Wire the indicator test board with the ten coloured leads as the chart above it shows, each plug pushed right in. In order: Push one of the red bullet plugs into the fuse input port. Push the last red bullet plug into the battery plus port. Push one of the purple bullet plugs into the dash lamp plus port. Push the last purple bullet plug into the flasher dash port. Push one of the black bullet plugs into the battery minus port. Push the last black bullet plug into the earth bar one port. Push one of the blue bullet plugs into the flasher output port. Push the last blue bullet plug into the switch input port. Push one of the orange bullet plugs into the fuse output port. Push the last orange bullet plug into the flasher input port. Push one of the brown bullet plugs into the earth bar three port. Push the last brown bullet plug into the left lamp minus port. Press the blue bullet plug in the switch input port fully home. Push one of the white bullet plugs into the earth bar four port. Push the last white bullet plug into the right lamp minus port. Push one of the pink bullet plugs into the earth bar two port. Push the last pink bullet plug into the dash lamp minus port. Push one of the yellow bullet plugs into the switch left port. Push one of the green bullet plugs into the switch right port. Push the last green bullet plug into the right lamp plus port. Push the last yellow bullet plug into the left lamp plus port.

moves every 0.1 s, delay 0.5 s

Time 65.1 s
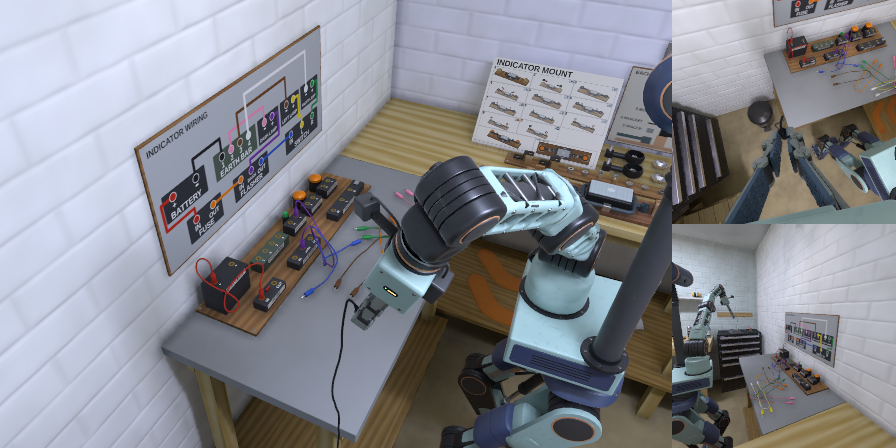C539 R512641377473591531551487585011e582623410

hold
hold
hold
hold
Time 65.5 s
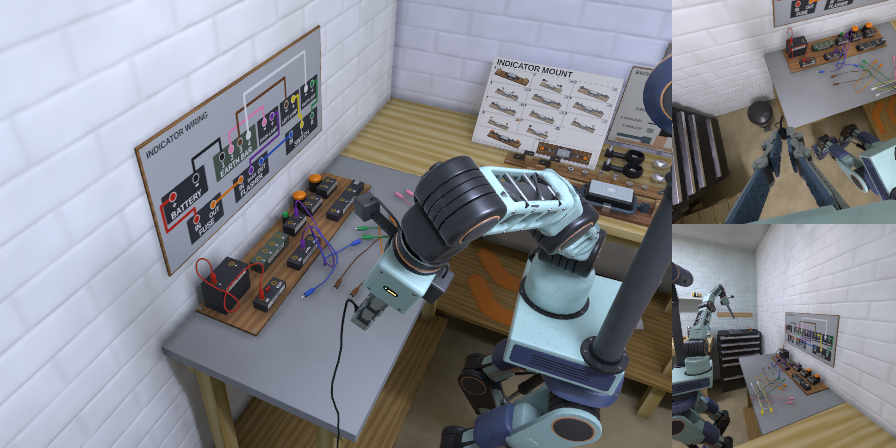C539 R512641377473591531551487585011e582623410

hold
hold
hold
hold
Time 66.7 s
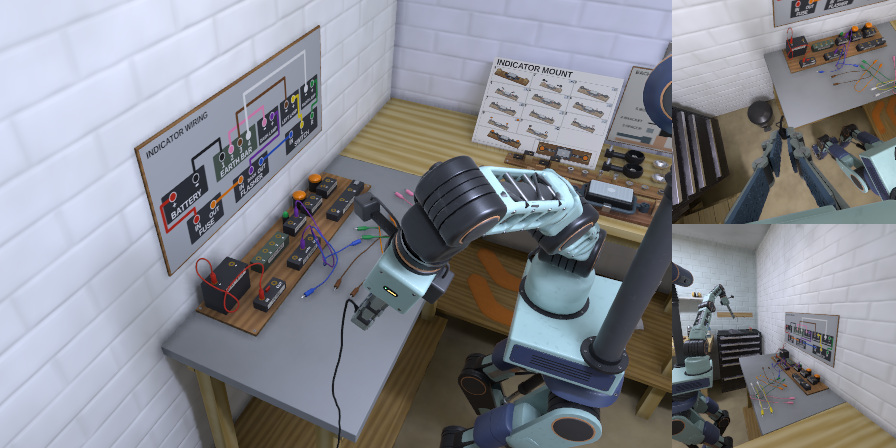C539 R512641377473591531551487585011e582623410

hold
hold
hold
hold
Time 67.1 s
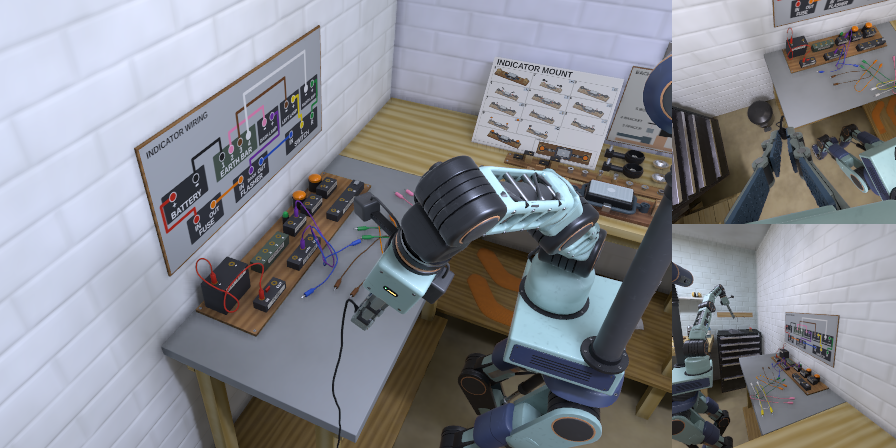C539 R512641377473591531551487585011e582623410

hold
hold
hold
hold
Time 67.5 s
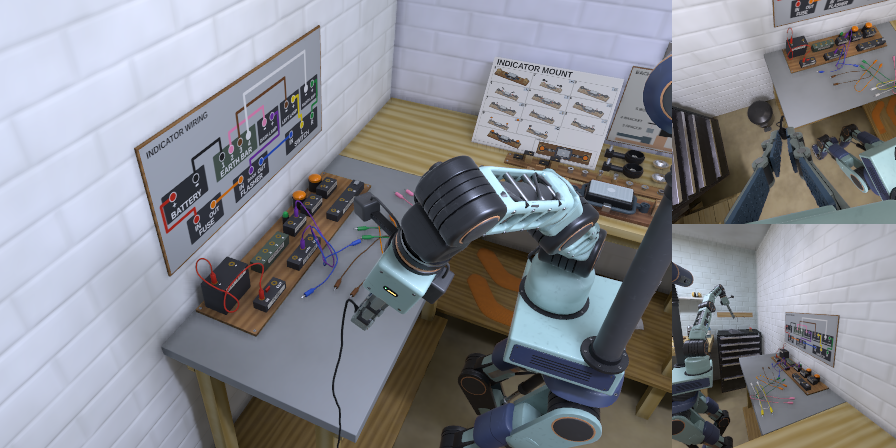C539 R512641377473591531551487585011e582623410

R499498505502502505500
R498495512504504510500
R498485521504505513500
R496474528504505513500
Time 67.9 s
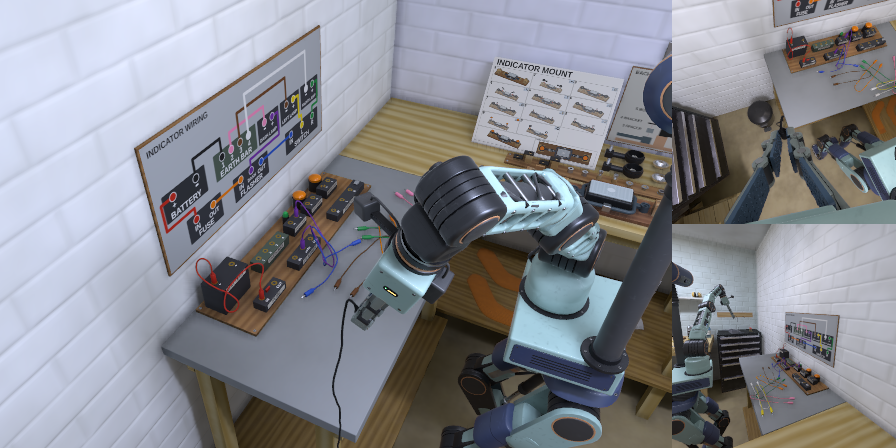C539 R512641377473591531551487585011e582623410

R494467534504505513500
R492465536505505513500
R488471539505504513500
R483480542505504511500
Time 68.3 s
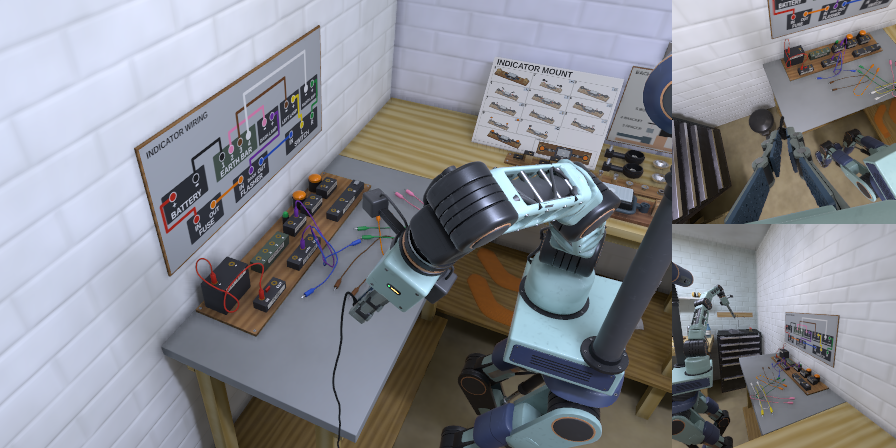C539 R511637384462585537558490581011e592616413

R477491545503503507500
R473501545
R470508545
R470512543
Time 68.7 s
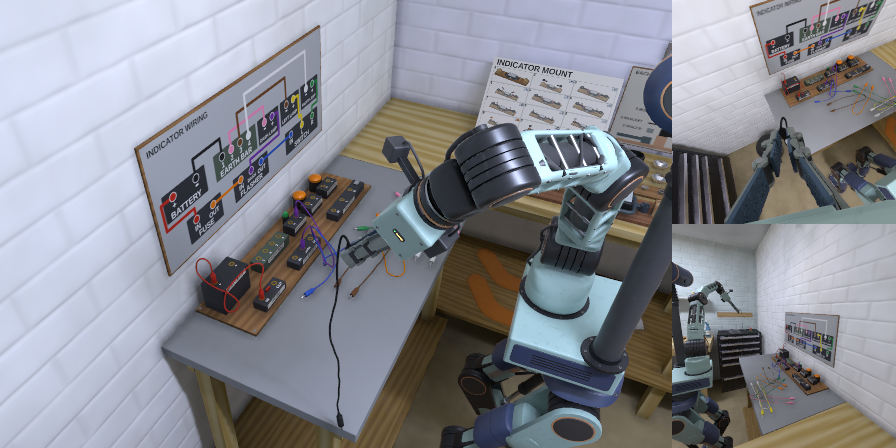C539 R507625397451575544563496577011e601608421

R471515540
R472518540e495498508
R472523539
R473527536
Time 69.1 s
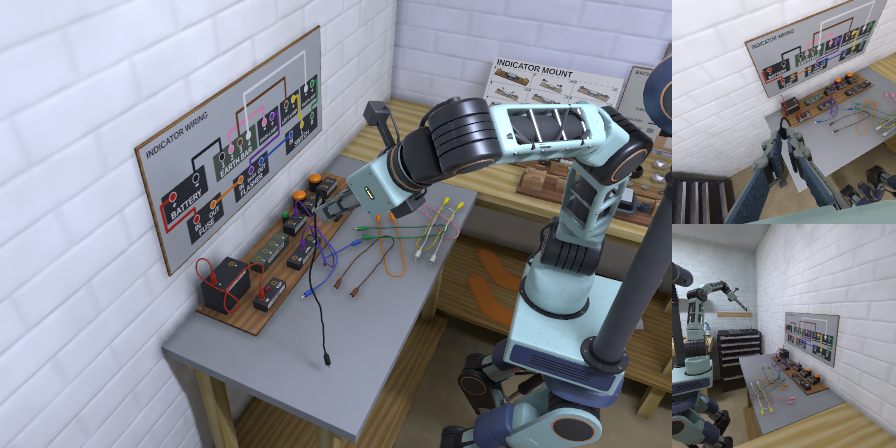C539 R494625419448571547565498576011e602604430

R475532533
R477537531
R478540528500500501500
R478541527
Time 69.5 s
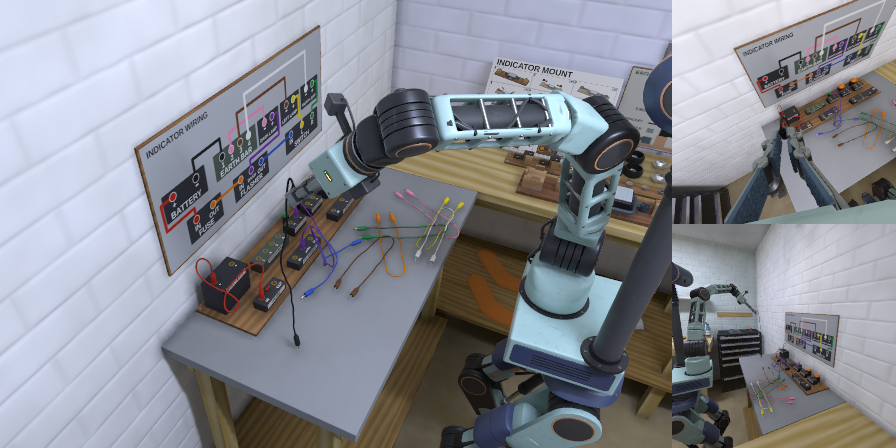C539 R483632434448571547565498576011e599603434

R479541526
R479542526
R479542525
R480542525
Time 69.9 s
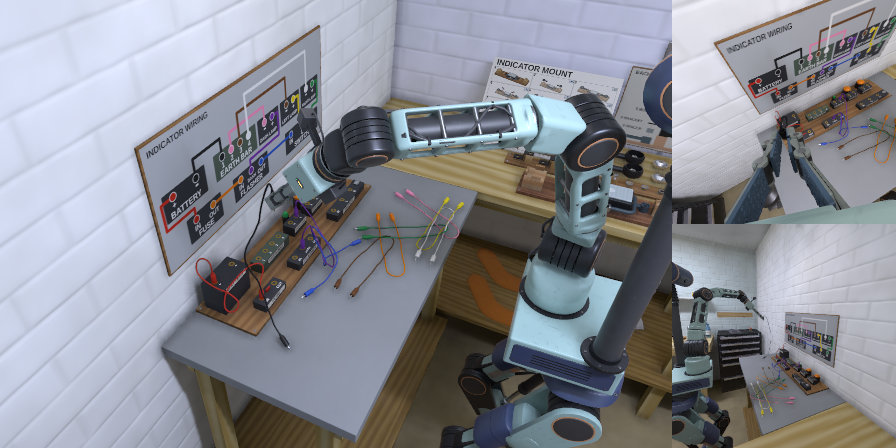C539 R472650450448571547566498575011e595603435

R480542526
R479542527
R479542527
R479541525
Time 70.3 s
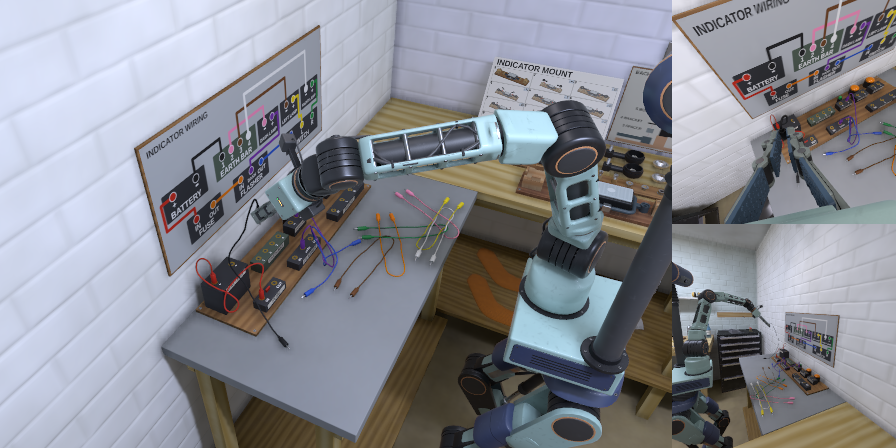C539 R463668461448571547566498575011e587607435

R479542526
R479542526
R479542525
R480543524
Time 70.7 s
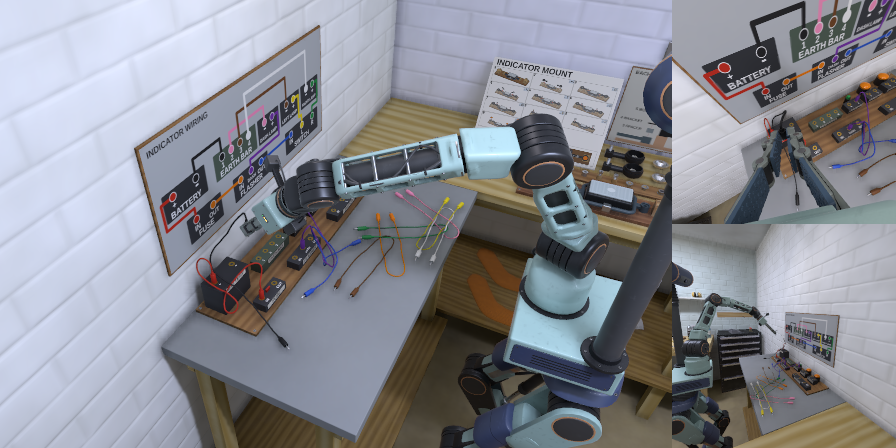C539 R455683471448571547566498575011e577613435

R483539520501499500500
R488533515
R493523508
R496515505
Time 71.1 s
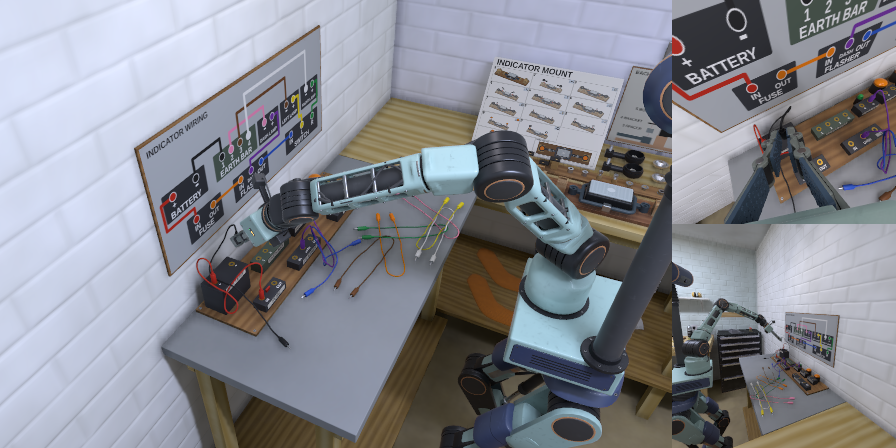C539 R445704484448571547566498575011e564622437

R499507502
hold
R500500499
hold
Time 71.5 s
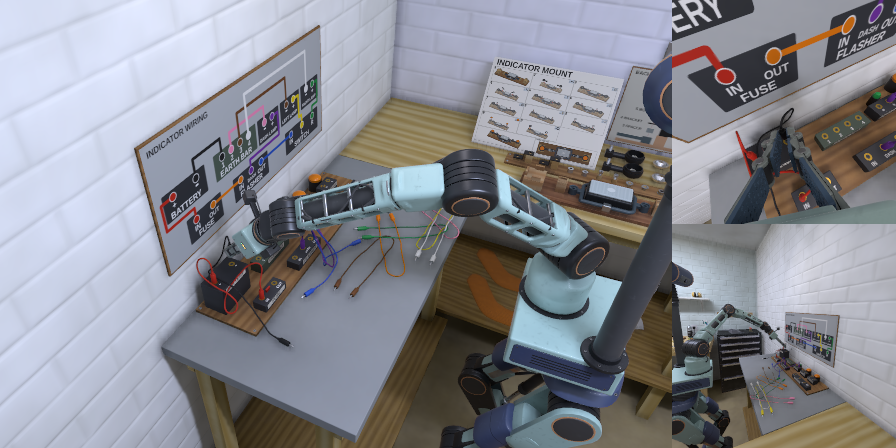C539 R440716490448571547565498576011e555630439

hold
hold
R500502499500500501500
R500505498
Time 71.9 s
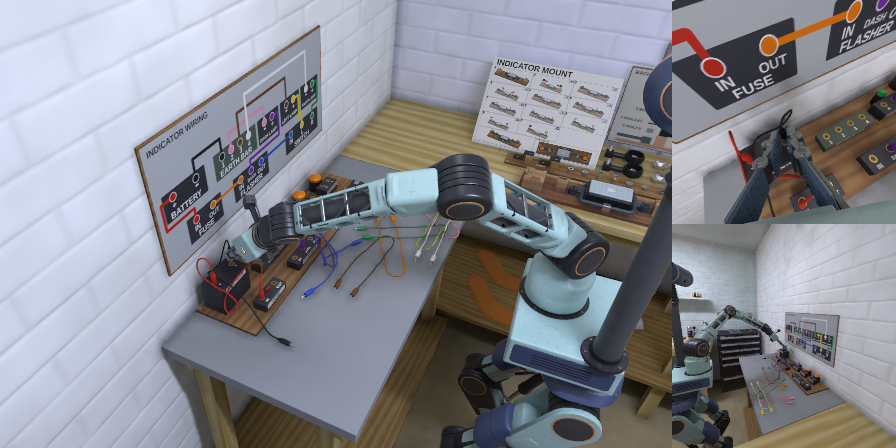C539 R440717490448571547565498576011e554631439

R500506498500501501500
R501506500
R501505501500500500500
R500506500
R500511499499500499500
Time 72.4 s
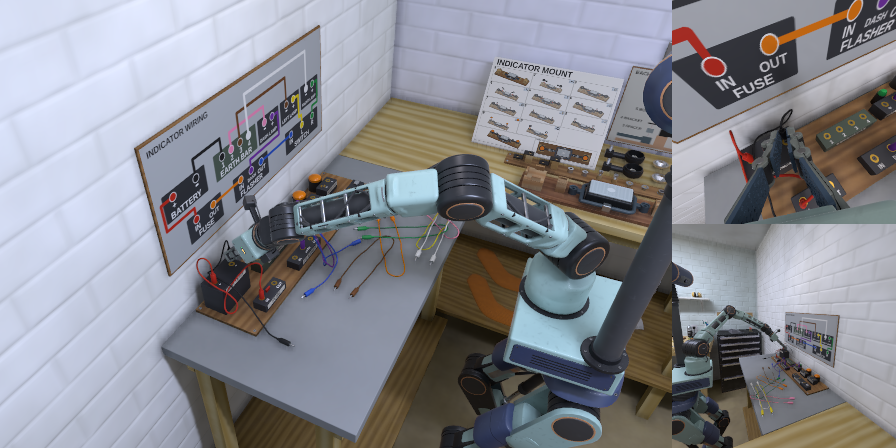C539 R440718489447571547565498576011e554632438

R501517498498500498500
R502520497497500497500
R503521495497500496500
R503522495
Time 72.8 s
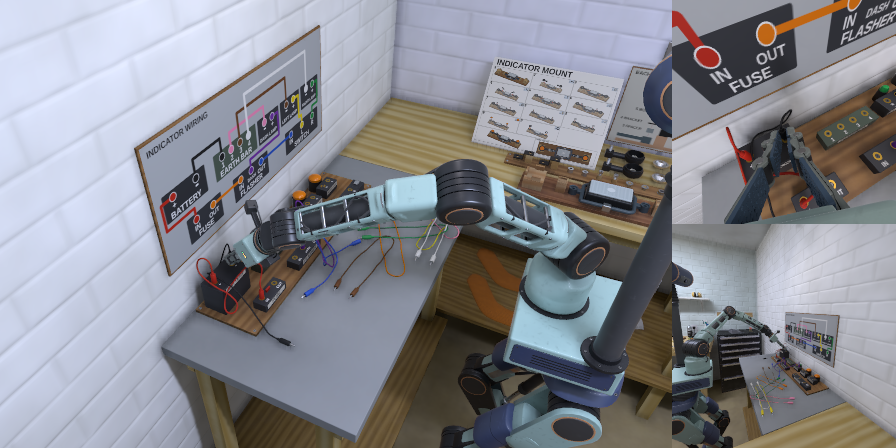C539 R440721489447570547566499575011e554633437

R503520496
R501511498498500497500
R500501499500500499500
R500499500
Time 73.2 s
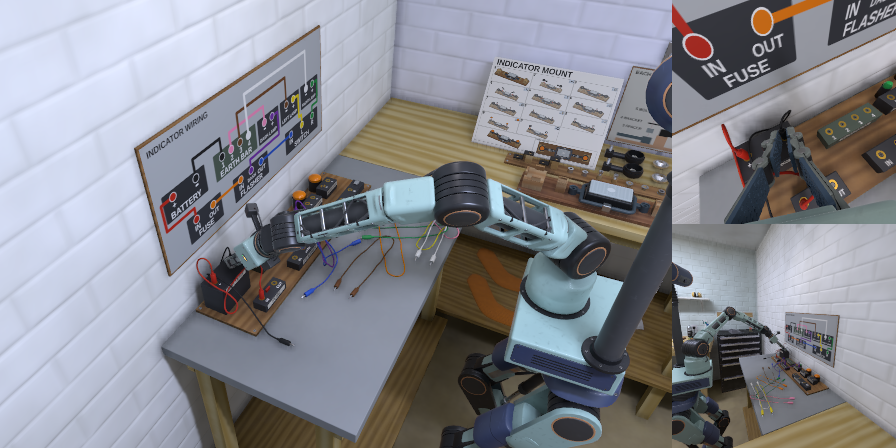C539 R440723490447570547566499575011e552634437

R500498500
hold
hold
R500499499500500501510
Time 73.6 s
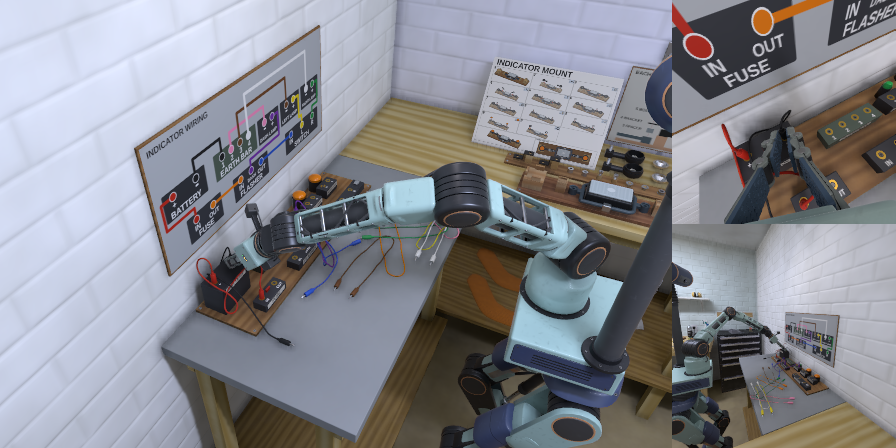C539 R440723489447570547566499575011e553634436

R501499499500500501509
R502497497
R505494496
R510486491
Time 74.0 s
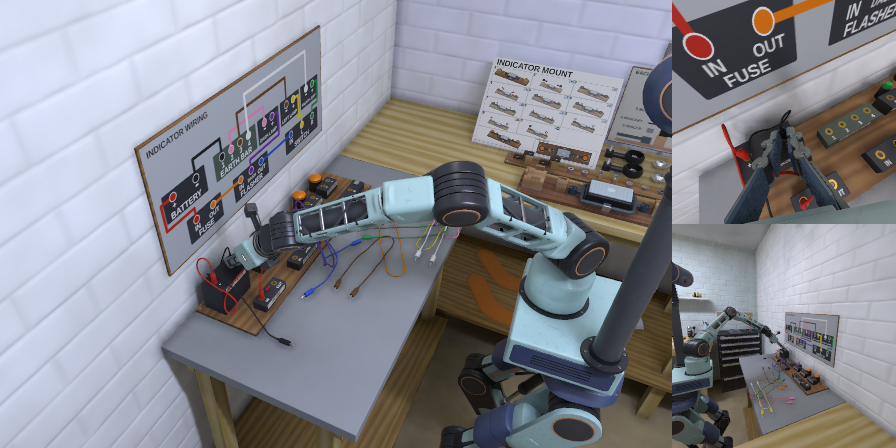C539 R440723490447571547566499575011e553634437

R515479487499501499500
R516473486494502495500
R515470486489503490520
R515469485485503487500
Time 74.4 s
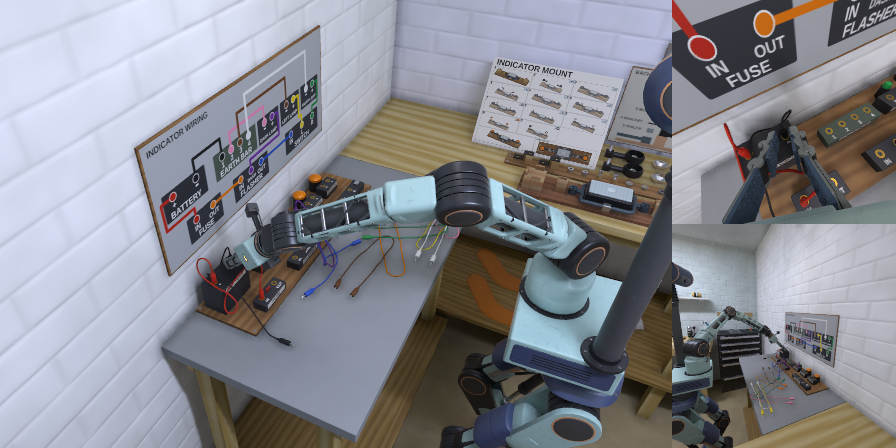C539 R442721488447571547566499576020e554633436

R516473480484503487500
R518483475484503487500
R520493471485503487500
R520501469485503487500
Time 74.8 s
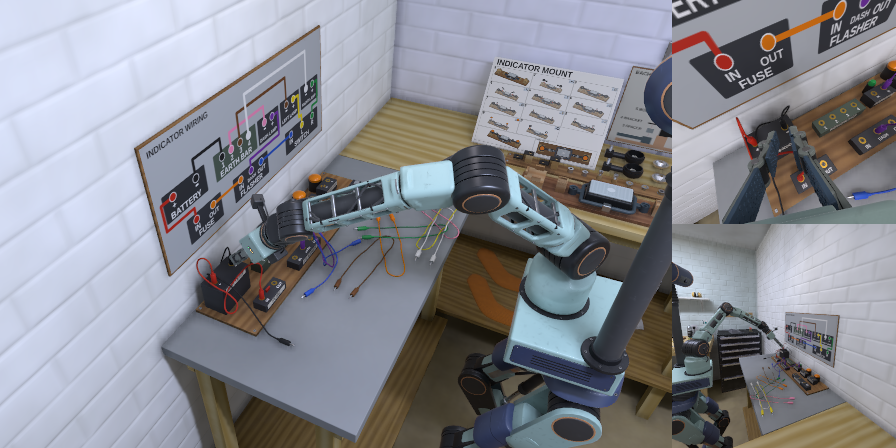C539 R448709482455580541568501573022e561623440

R519508470484503487500
R517515473484503487500
R515520476485503487500
R513525478485503487500
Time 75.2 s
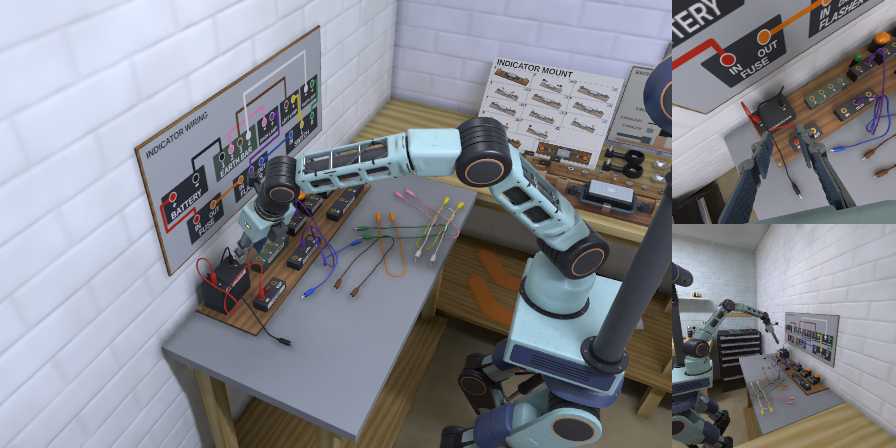C539 R455702473470592526571503570040e562620449

R512529481485503488500
R510532486485503488500
R508534488485504488500
R505535490485504488500
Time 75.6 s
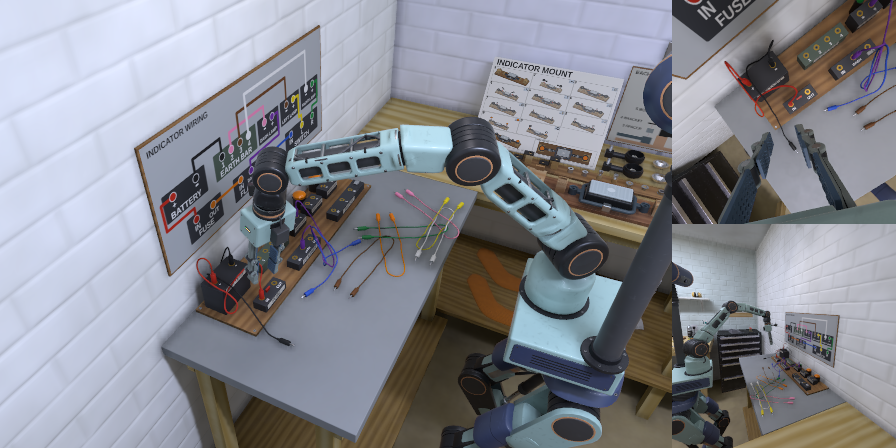C539 R463707461489599506575504566040e557624454

R505535491484503488500
R504532494485503488500
R502528497486503488500
R501520498488502490500
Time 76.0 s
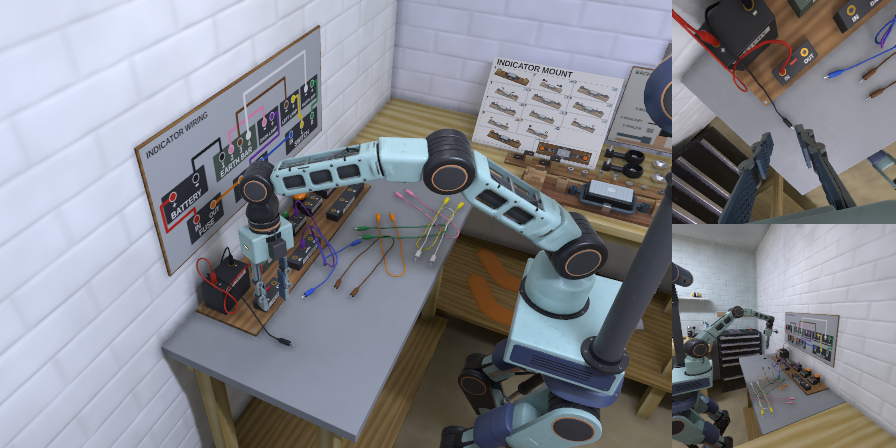C539 R468722454510598481580504560040e548634460

R501513500491502493500
hold
R500501499499500499500
hold
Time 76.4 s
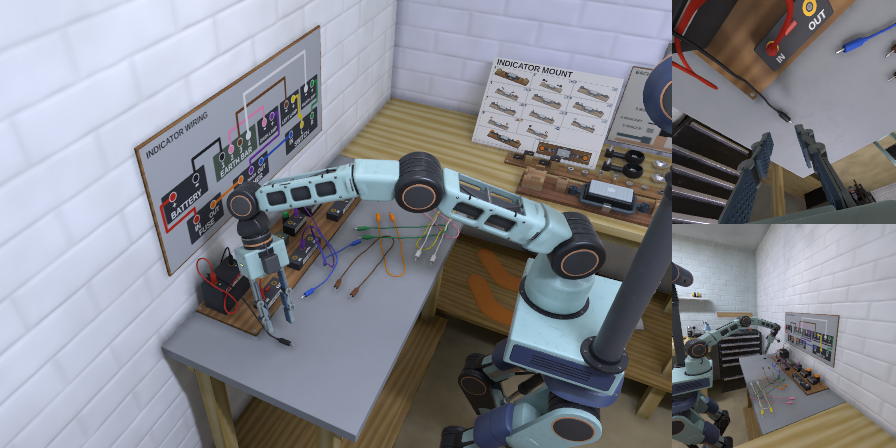C539 R469734452524590463583502556040e538654469

hold
R500508501499499500491
R500516502499498500500
R500518502
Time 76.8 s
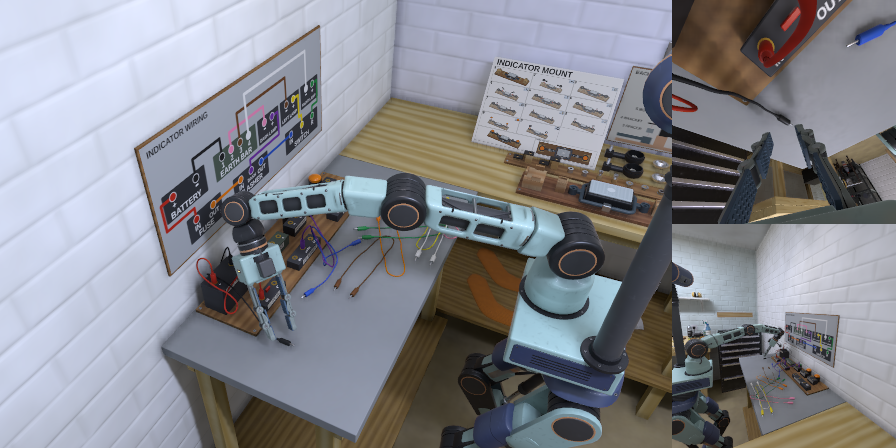C539 R469737452529585455584500555040e535665473

R501513501
R501509500
R499506500
hold
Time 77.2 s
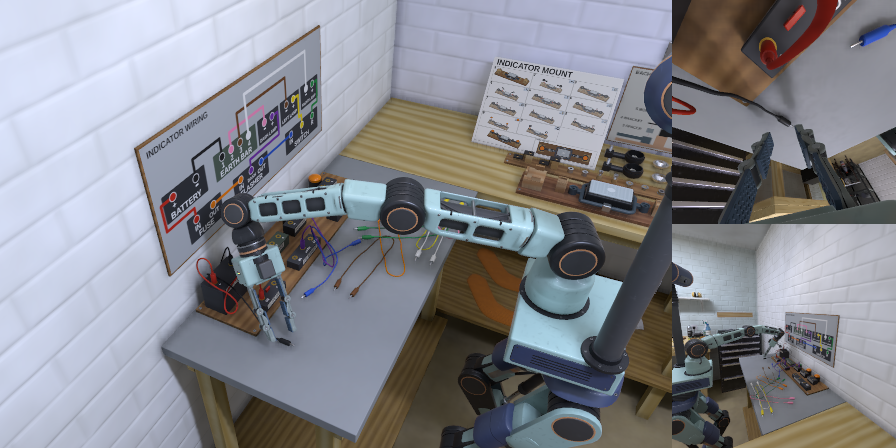C539 R469741452530584455583501556031e535669473

hold
hold
R500500500500500500469
hold
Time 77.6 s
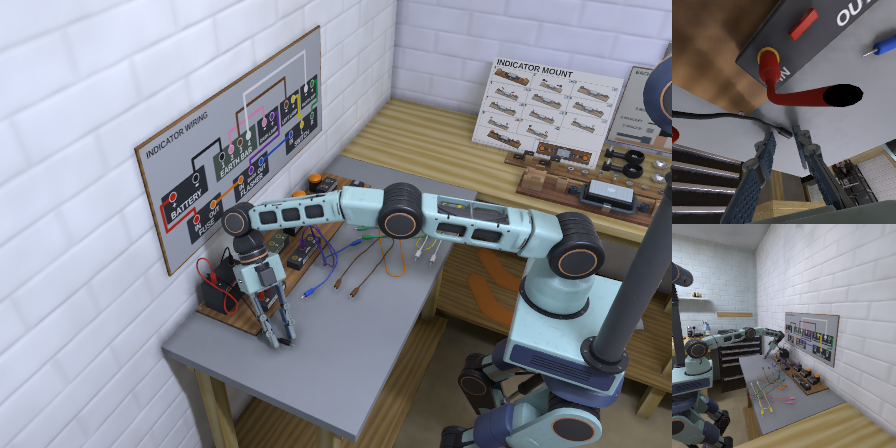C539 R469745452530584455583501556031e534671473

hold
hold
hold
hold
hold
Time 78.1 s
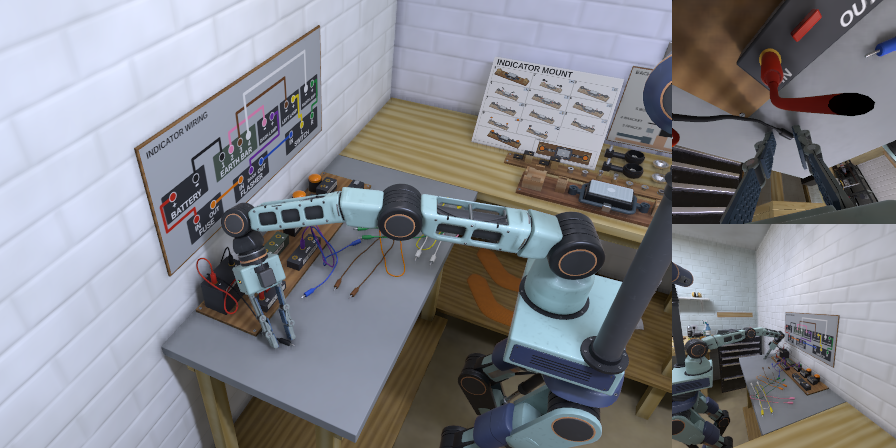C539 R469745452530584455583501556026e534671473

hold
R507499495500504500500
R515497489500508500500
R519498485500509501500
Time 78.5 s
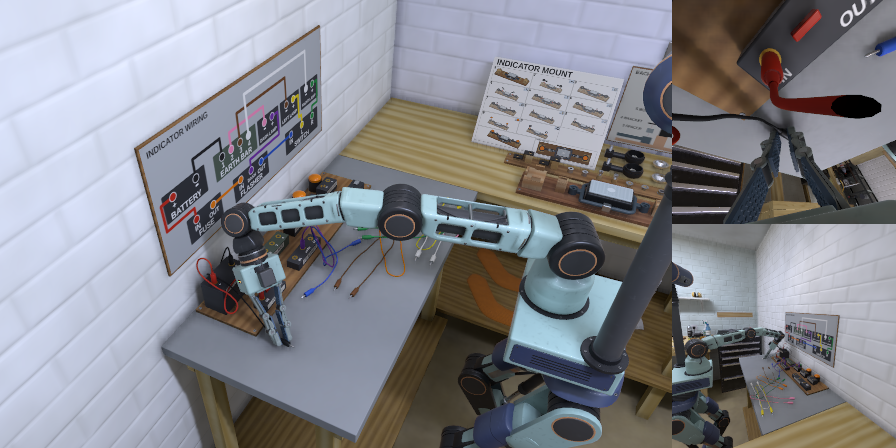C539 R469745452530584455583501556014e534671473

R517500487501508501512
R511502492501505500500
R504501497500502499500
hold
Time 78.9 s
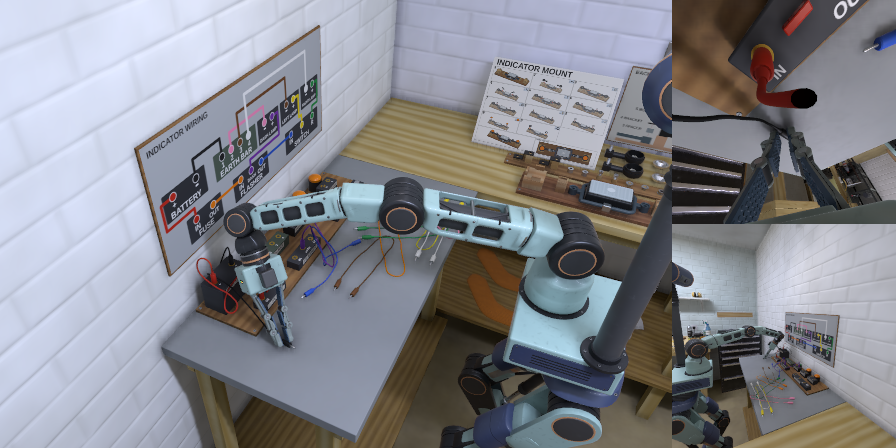C539 R472745450528584453586501551013e537660473

R500500501500499500500
R500499500500493500500
R500499499500487500500
R499501499500484500500
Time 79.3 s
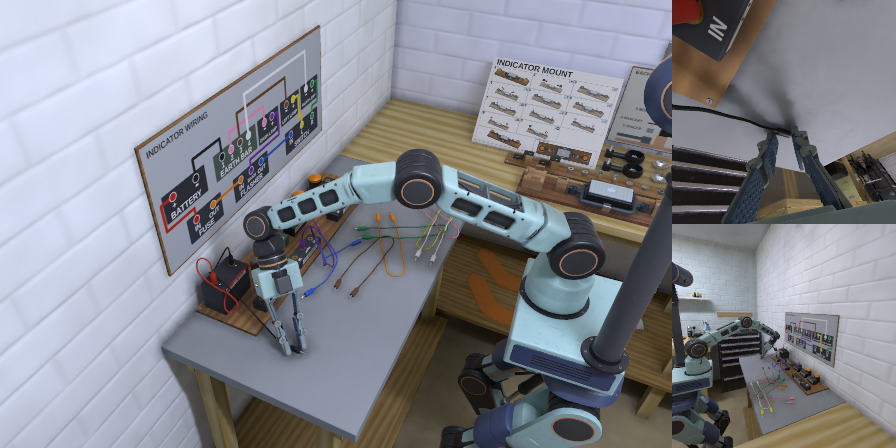C539 R477745446523584452589501545026e540649471

R500501499500484500500
R500501500500484499500
R500501499500486499500
R500501499500491500500
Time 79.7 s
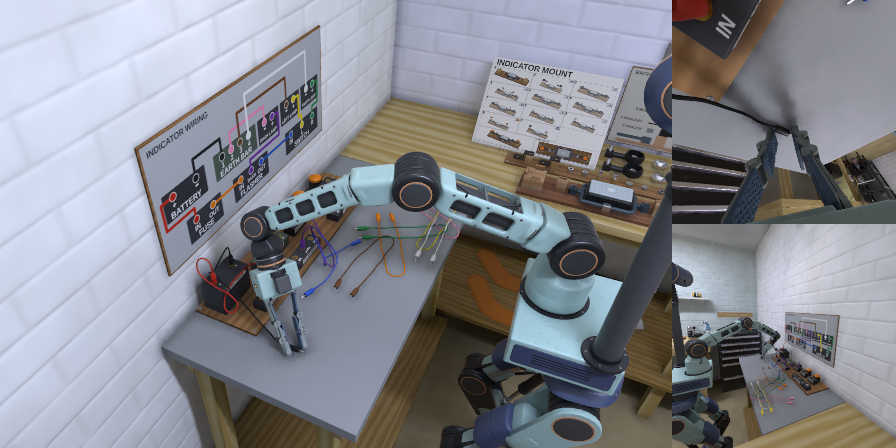C539 R477744446529584455583501556026e539653470

hold
hold
hold
R498500500501495502497
